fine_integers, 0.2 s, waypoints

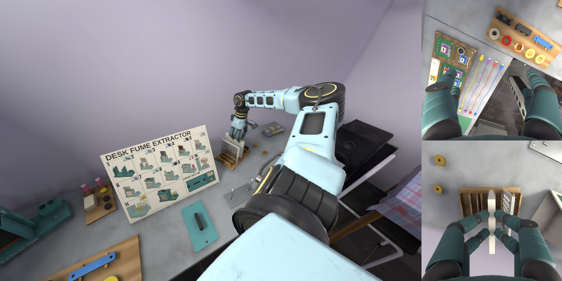R 354 -623 152, 0 0 -100, 7 100 0, 6, tips 19 -11 130, 19 11 130, -19 11 131, -19 -11 130. L 396 386 343, 0 0 -100, 0 -100 0, 112, tips 19 66 131, 19 -66 131, -19 -66 131, -19 66 131. Base. Head -52 40. Camera 105 -68 631, 47 -60 -65, -79 -62 0
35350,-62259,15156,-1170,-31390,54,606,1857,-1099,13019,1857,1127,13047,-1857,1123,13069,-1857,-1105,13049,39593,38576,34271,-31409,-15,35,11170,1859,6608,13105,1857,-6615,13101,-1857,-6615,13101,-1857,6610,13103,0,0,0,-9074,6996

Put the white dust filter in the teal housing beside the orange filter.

35450,-61827,21022,-1144,-31377,44,0,1857,310,12408,1857,-1148,11845,-1857,-1160,11840,-1857,1162,11847,39558,38625,34269,-31409,-14,25,11170,1859,6608,13105,1857,-6615,13101,-1857,-6615,13101,-1857,6610,13103,0,-4,-2,-9059,6999
